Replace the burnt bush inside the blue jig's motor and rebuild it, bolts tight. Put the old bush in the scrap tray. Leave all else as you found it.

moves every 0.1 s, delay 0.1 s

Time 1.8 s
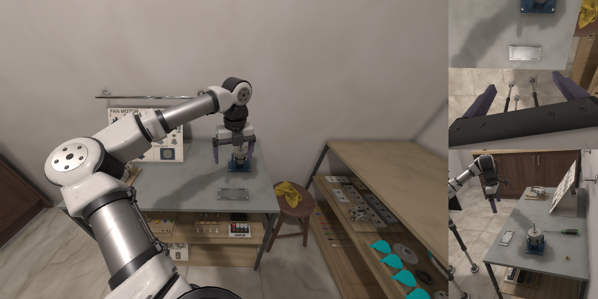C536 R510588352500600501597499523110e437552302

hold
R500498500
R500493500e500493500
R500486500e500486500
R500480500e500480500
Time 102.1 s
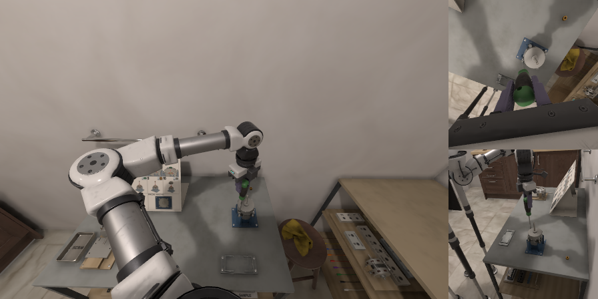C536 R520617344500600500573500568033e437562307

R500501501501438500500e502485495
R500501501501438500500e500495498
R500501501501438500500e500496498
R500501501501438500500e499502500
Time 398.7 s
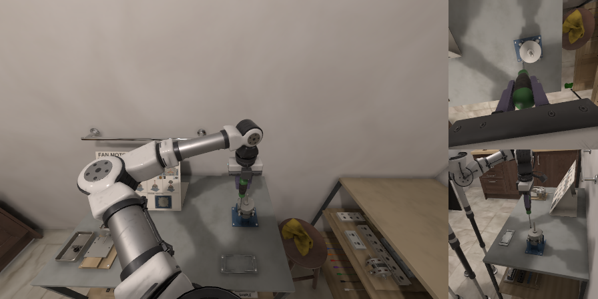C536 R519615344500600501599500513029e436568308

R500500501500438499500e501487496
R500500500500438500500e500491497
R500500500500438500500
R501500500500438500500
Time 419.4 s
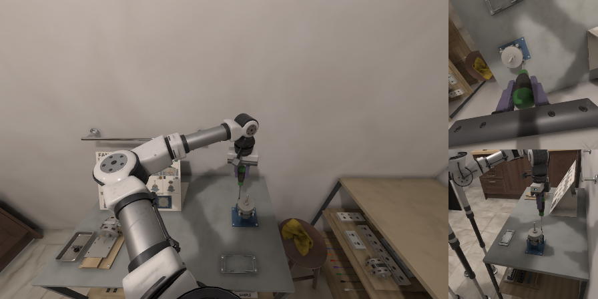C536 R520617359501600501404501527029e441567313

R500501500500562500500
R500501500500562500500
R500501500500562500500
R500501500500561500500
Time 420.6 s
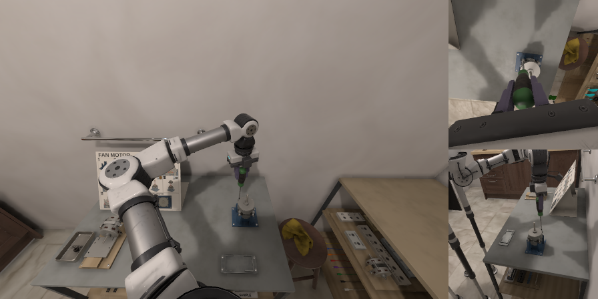C536 R520617359501600500597499523029e441572314

R500493501500510500500
R500493501500478500500
R500497500500453500500
R500500500500440500500
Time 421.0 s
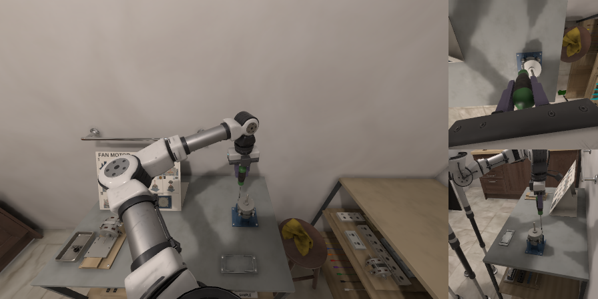C536 R520615359501600501599499515029e441571313

R500500500500438500500
R500500500499438500500
R501499500500438500500
R501500500500438500500
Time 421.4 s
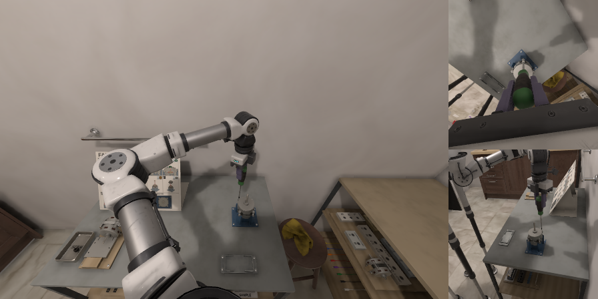C536 R520615359500600501552499586029e441566312

R500500500500438500500e501489497
R500500501500438500500e500495498
R499500501500438500500
R499500500500438500500
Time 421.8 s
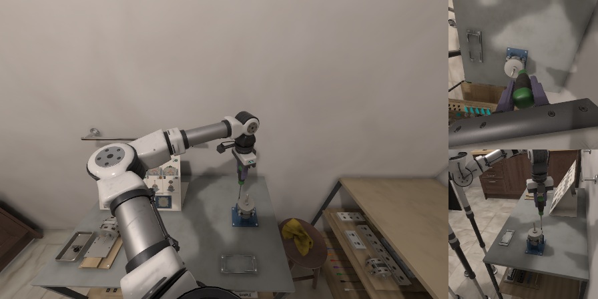C536 R520615359501600501455500589029e442561311

R500499500500438500500
R500499500500438500500e502488497
R500500501500438500500e500499500
R499500500500438500500e499499499
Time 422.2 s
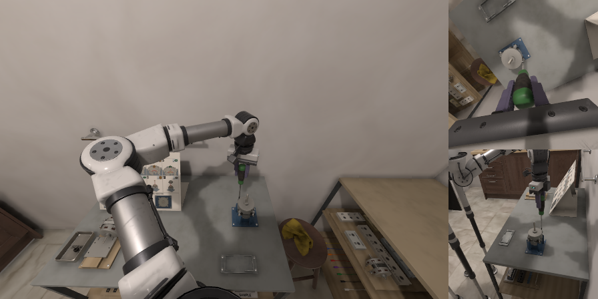C536 R520615359501600501402500520029e443556310

R499500500500438500500e500498499
R499499500500438500500e501495498
R500500500500439500500e499504501
R500500500500438500500
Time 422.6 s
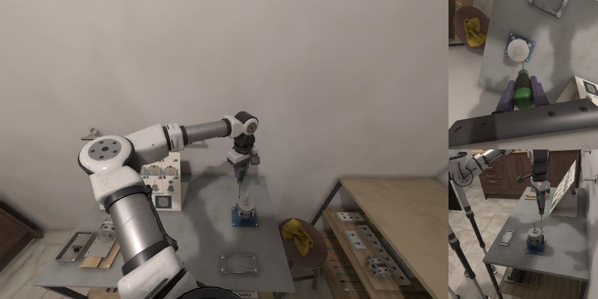C536 R519615359501600501423501436029e442555309

R500501499499438500500
R499501499499438500500e504484495
R499503499500442500500
R499505500500463500500
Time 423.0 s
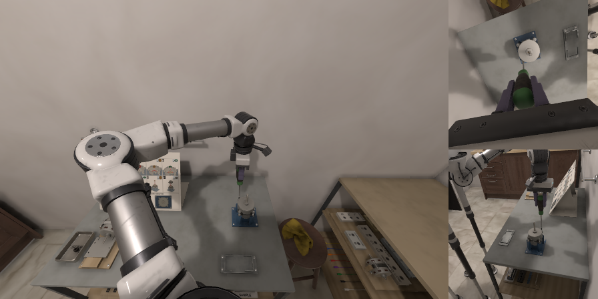C536 R519615359501600501501501400029e443552308

R500504500500486500500
R500503500
R500502500500500501500
hold
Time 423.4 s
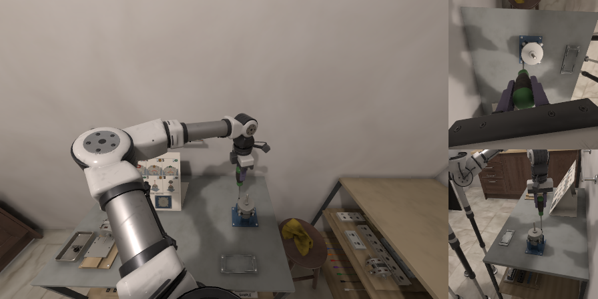C536 R519616359501600501523501403029e444549307

hold
R500502500500525500500
R500502500500550500500
R500502501500562500500
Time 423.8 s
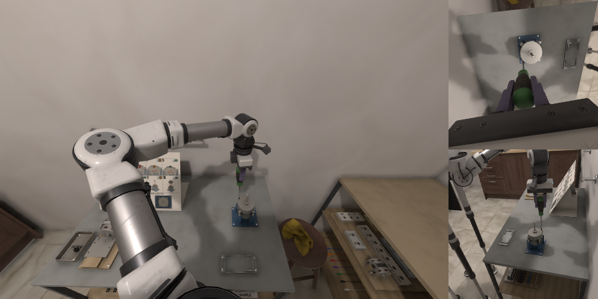C536 R519616359501600501501501400029e444550308

R500502501500563500500
R500502500500563500500
R500502500500563500500
R500502500500563500500e497521506
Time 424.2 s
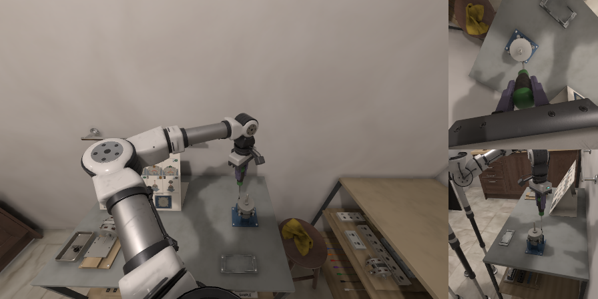C536 R519616359501600501423501436029e442557310

R500502500500563500500
R500502500500564500500
R500502500500564500500
R500502500500563500500
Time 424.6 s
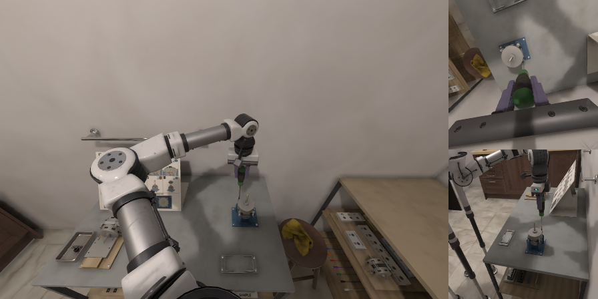C536 R520617359501600501402501521029e441565312

R500502500500563500500
R500501500500563500500
R500501500500563500500
R500501500500563500500
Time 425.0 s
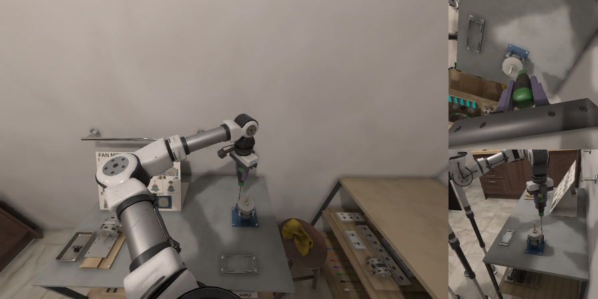C536 R520617359501600501456500590029e441570313

R500501499500563501500
R500501499501563500500
R500501500500562500500e499499499
R499501500500562500500
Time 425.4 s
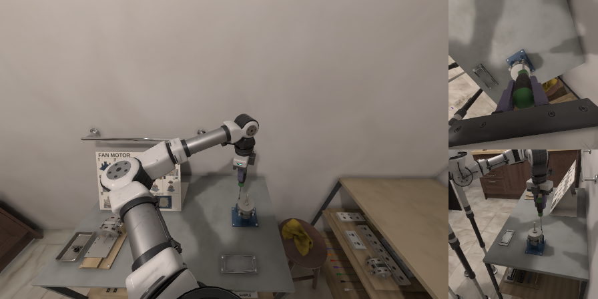C536 R520617359501600501543499590029e441574314

R499501500500562500500e500501500
R500501500500562500500
R500501500500558500500
R500497500501537500500e500500500
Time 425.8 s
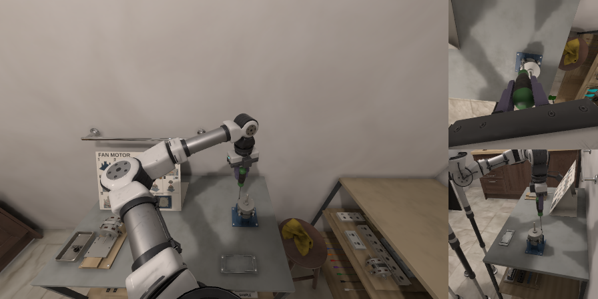C536 R520617359501600500594499533029e441574314

R500493500500510500500e498485496
R500493500500477500500e500476495
R500497500500452500500
R500500500500441500500
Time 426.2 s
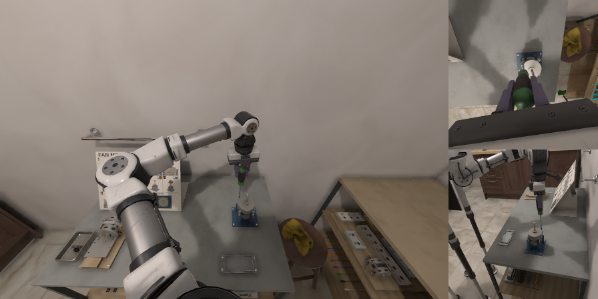C536 R520615359501600501597499525029e441569313

R500500500500439500500
R500500500500438500500
R500500501500438500500e501490498
R501499501500438500500e501494499
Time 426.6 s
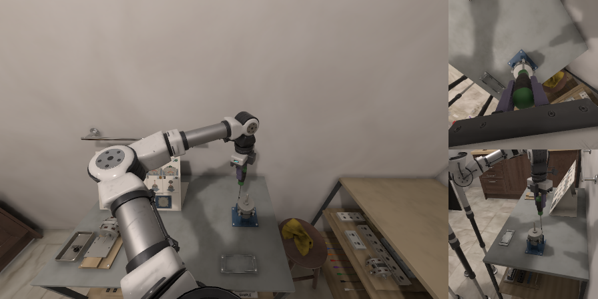C536 R520615359500600501542499591029e441563311

R500500500500438500500
R500500500500438500500
R500499501500438500500
R500500500500438500500
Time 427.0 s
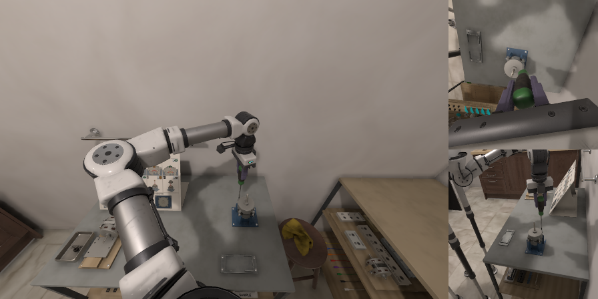C536 R520615359500600501455500589029e442559310

R500500500500438500500e500497499
R499500500500438500500e499501500
R499500501500438500500e500500500
R499499500500438500500e500496498
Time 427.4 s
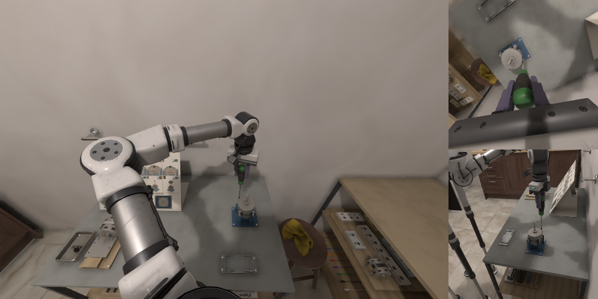C536 R520615359501600501402500521029e443556310

R500499500500438500500e499504501
R499500500500438500500
R500501500500438500500e499504501
R500500500500438500500e499502500
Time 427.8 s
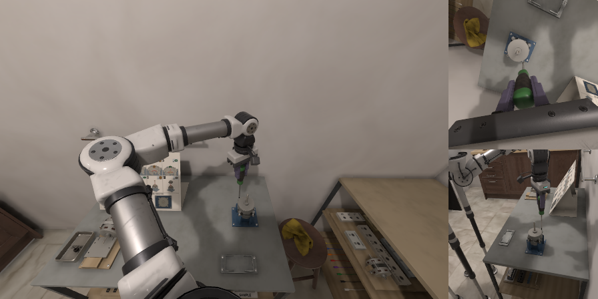C536 R519615359501600501423501436029e442555309

R500500499499438500500
R499501499499438500500
R500503499500442500500e504485496
R500504500500463500500
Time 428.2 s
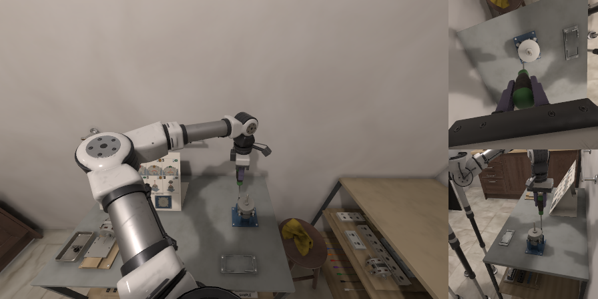C536 R519616359501600501501501400029e443553308

R500505500500486500500
R500503500
hold
hold
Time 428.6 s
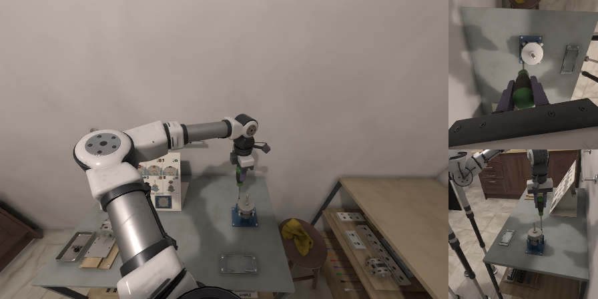C536 R519617359501600501523501403029e443551308

R500502501500525500500
R500502501500550500500
R500502501500562500500
R500502500500563500500
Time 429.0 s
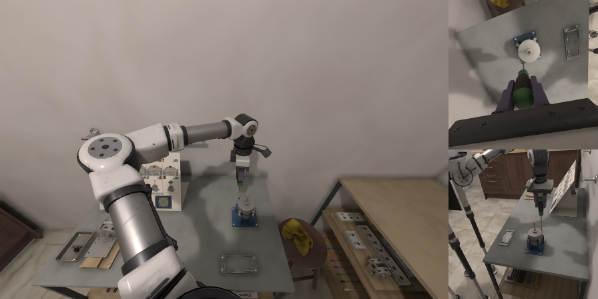C536 R519617359501600501479501402029e443554309

R500502500500563500500
R500502500500563500500
R500502500500563500500
R500502500500563500500
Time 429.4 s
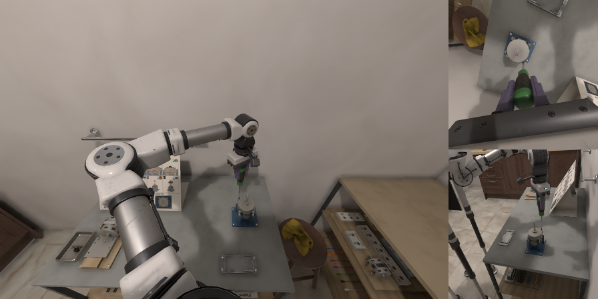C536 R520617359500600501411501455029e442560311

R500502500500563500500e498518504
R501502500500564500500
R500502500500564500500
R500502500500563500500
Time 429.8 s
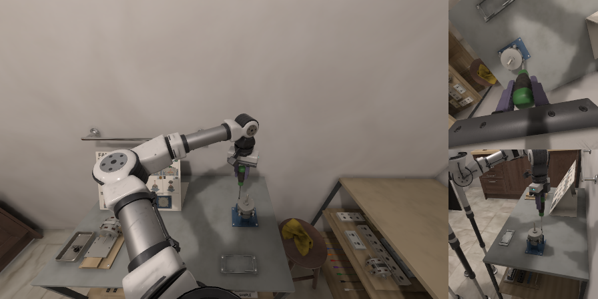C536 R520617359500600501409500542029e441566312

R500502500500563500500
R500501500500563500500
R500501500500563500500
R500501500500563500500
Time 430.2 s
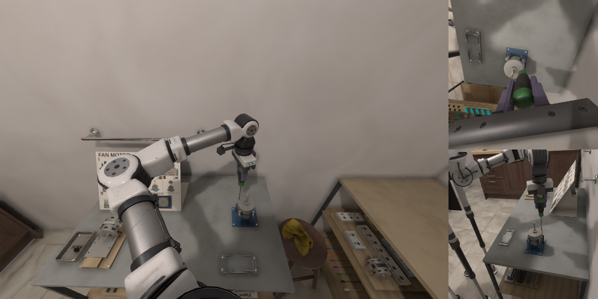C536 R520617359501600501477500597029e441571313

R500501500500563500500
R500501500500562500500e499498499
R499501500500562500500
R499501500501562500500
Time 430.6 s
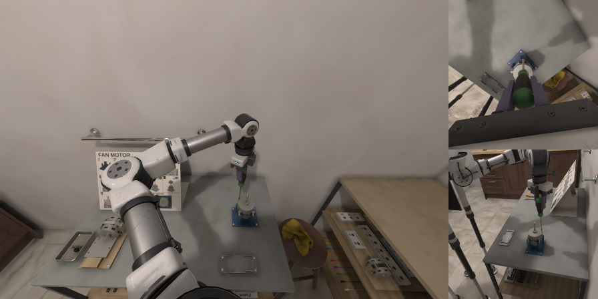C536 R520617359501600500562500578029e442573314

R499501500501562500500
R500501500500558500500e500500500
R500497500500537500500e500488498
R500493500500510500500e499482496
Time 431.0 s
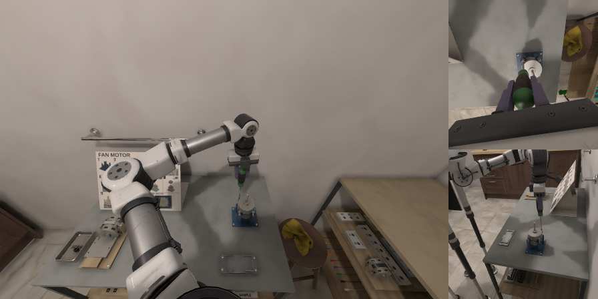C536 R520617359501600500600499506029e441574314

R500493500500477500500
R500497500500452500500
R500500500500441500500
R501500500500439500500
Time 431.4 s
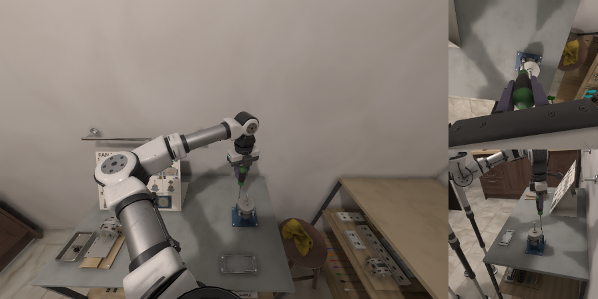C536 R520615359501600501589499545029e441568313

R501500500500438500500
R500500501500438500500
R500499501500438500500e500494498
R500500500500438500500
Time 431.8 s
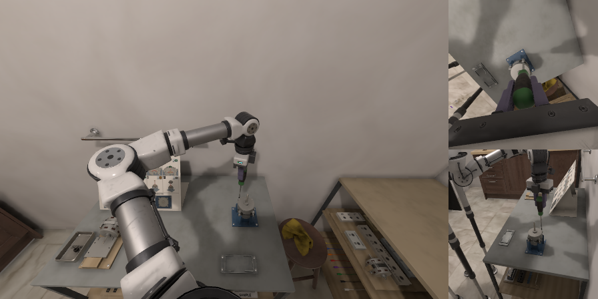C536 R520615359501600501521499598029e442562311

R500500500500438500500
R499500500500438500500
R499499500500438500500
R500500501500438500500e501495499
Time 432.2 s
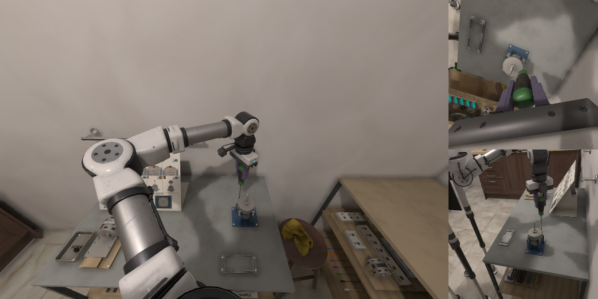C536 R520615359501600501436500577029e442557310

R500500501500438500500e500502501
R500500500500438500500
R499500500500438500500e501494498
R499499500500438500500e498506501
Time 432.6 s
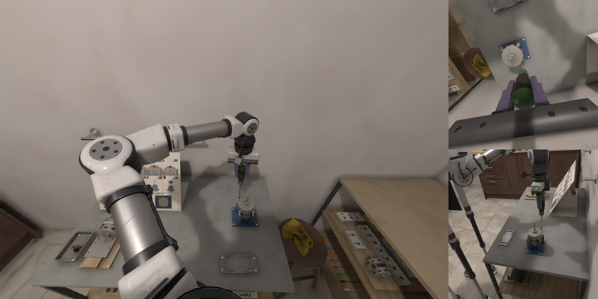C536 R520615359501600501400501498029e443555309

R499500500500438500500e498506501
R500500500500438500500e500498499
R500500499500438500500e500500500
R500500499499438500500
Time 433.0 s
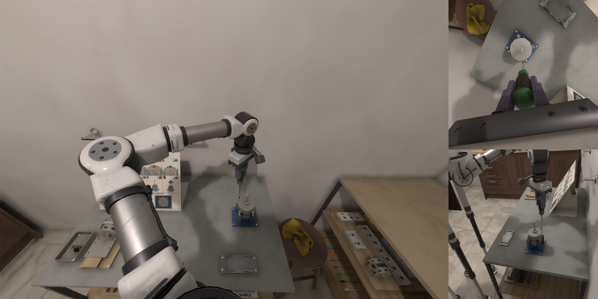C536 R519615359501600501439501421029e442555309

R499502500499438500500e502490497
R500503500500442500500
R500504499500463500500
R500504499
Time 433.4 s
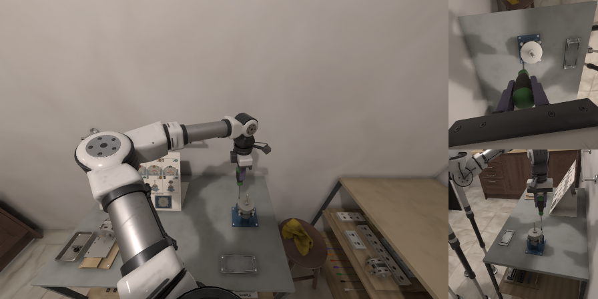C536 R519616359501600501519501402029e443552308

R500503500500498500500
hold
hold
R500502501500525500500
R500502501500550500500
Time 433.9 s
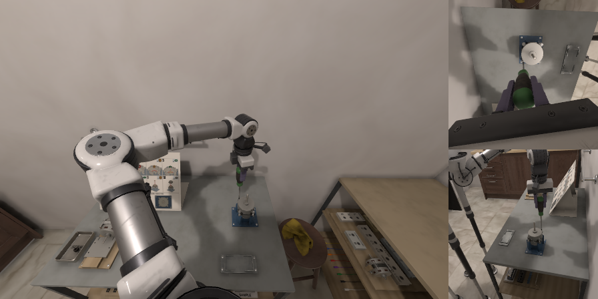C536 R519617359501600501523501403029e443551308

R500502501500562500500
R500502500500563500500
R500502500500563500500
R500502500500563500500e497520505
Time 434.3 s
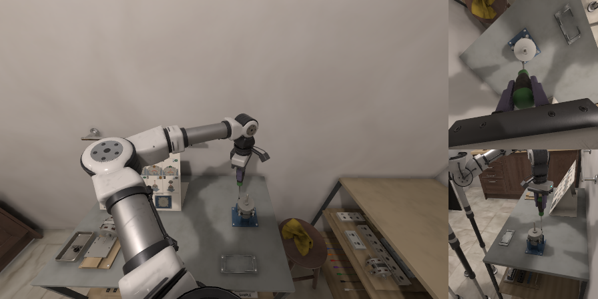C536 R519617359500600501448501415029e442557310

R500502500500563500500
R501502500500563500500
R501502500500563500500
R500502500500563500500
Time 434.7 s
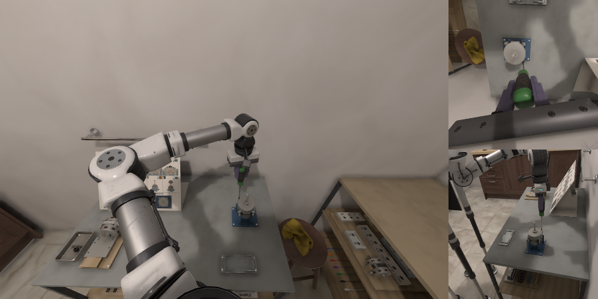C536 R520617359500600501401501487029e441564312

R500502500500563500500
R500502500500564500500
R500501500500564500500
R500501500500563500500
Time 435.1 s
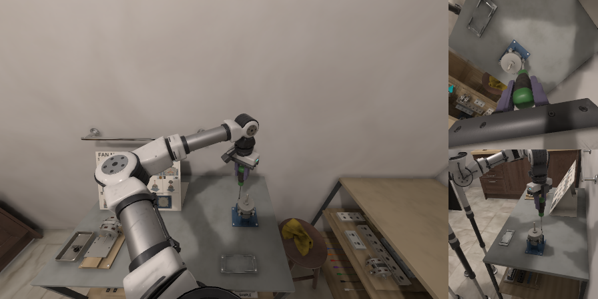C536 R520617359501600501428500570029e441569313

R500501500500563500500
R500501500500563500500
R500501500500562500500e500505501
R500501500500562500500e499497499
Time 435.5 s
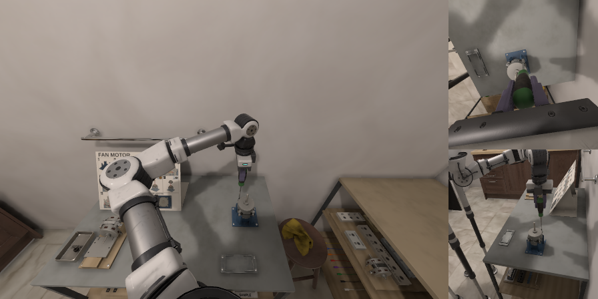C536 R520617359501600501511499599029e441573314

R500501500500562500500
R500501500500562500500
R500501500500562500500
R499501500500558500500e499493498
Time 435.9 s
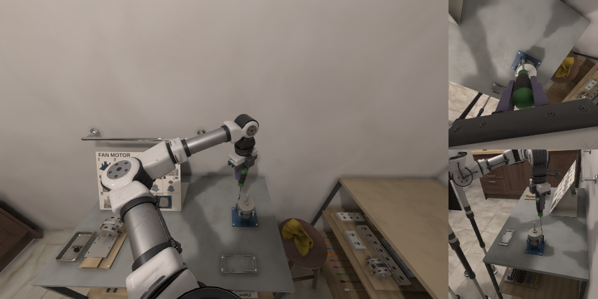C536 R520617359500600500585500553029e442574314

R499497500500537500500e498485496
R500493500500510500500
R500494500500477501500
R500497500500452500500
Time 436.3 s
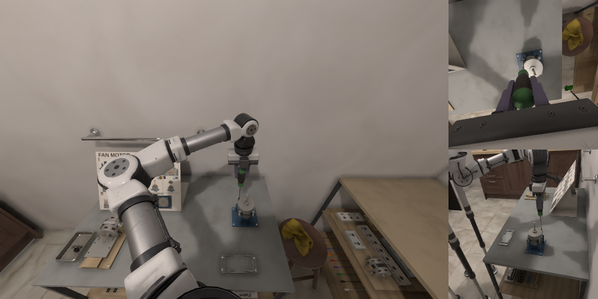C536 R520616359501600500600499503029e441571313

R500499500500440500500
R500500500500439500500
R501500500500439500500
R501500500500438500500
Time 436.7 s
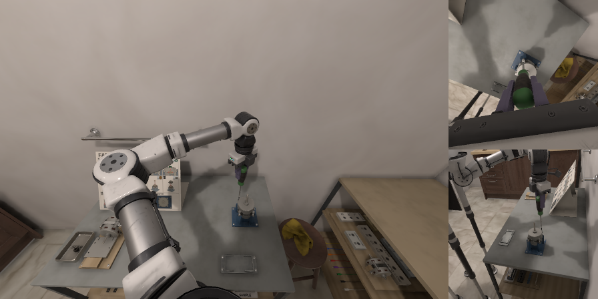C536 R520615359500600500570500572029e442566312

R500499501500438500500e501492498
R500500501500438500500
R500500501500438500500
R500500500500438500500e501487496
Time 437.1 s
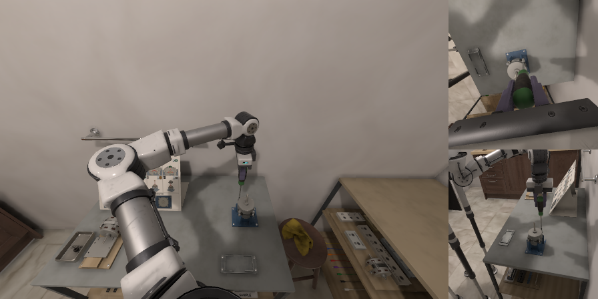C536 R520615359501600500487500599029e442561311

R499499500500438500500
R499500500500438500500e501491497
R499500500500438500500e501499500
R500500500500438500500
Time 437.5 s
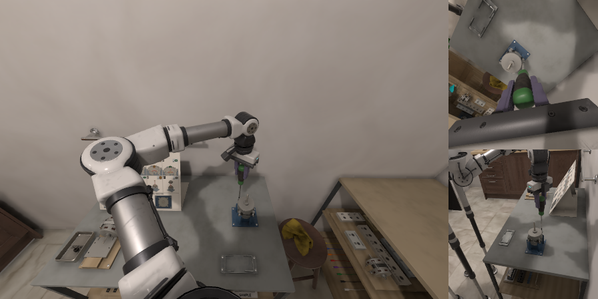C536 R520615359501600501415500552029e443556310

R500500500500438500500e501496499
R500499500500438500500e499503501
R499500500500438500500e499506502
R499500500499438500500
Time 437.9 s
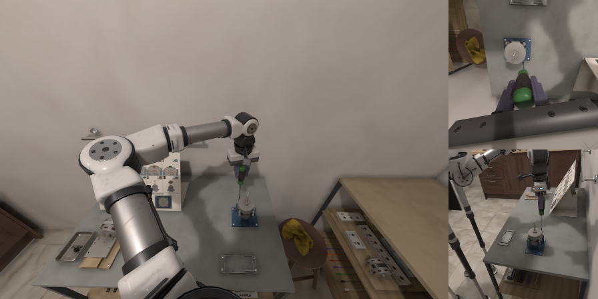C536 R520615359501600501403501476029e442556309

R500500500499438500500e500503501
R500500500500438501500
R500502499500438501500e502493498
R500503499500442500500
